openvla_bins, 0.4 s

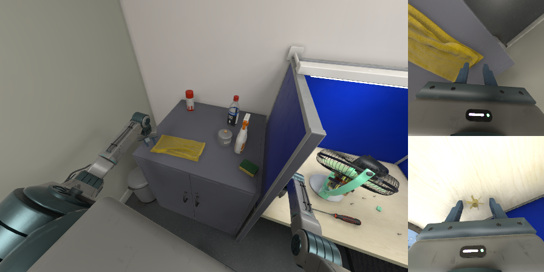R 435 350 892, -9 64 76, -74 46 -48, 62. L -328 47 901, -4 62 78, -95 23 -23, 32. Camera 1635, 0 -72 -70

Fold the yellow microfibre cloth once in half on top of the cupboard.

128 128 128 128 128 128 145 129 132 133 126 105 104 66
